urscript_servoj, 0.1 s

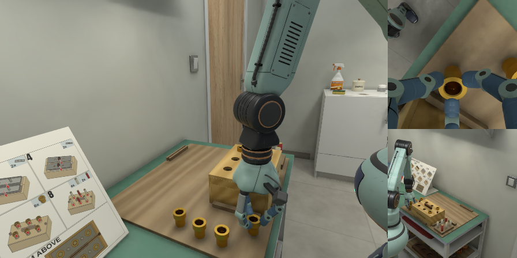R joints -53 38 121 -12 19 37, 240 333 53, 0 0 -100, 90 45 0, 24, tips 0 -19 145, 17 10 146, -18 10 146. Torso joints 314. Base. Camera 42 701 399, 68 -66 -30, -71 -71 -5
servoj([-0.9186, 0.6638, 2.1130, -0.2009, 0.3236, 0.6456])
rq_move(212)
set_thumb([0.000, -0.019, 0.145])
set_index([0.017, 0.010, 0.146])
set_middle([-0.018, 0.010, 0.146])
set_torso([0.314])
set_base([0.000, 0.000, 0.0000])

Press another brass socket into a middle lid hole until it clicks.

servoj([-0.9192, 0.6548, 2.1148, -0.1969, 0.3306, 0.6419])
rq_move(238)
set_thumb([0.000, 0.010, 0.128])
set_index([-0.017, -0.010, 0.118])
set_middle([0.017, -0.010, 0.118])
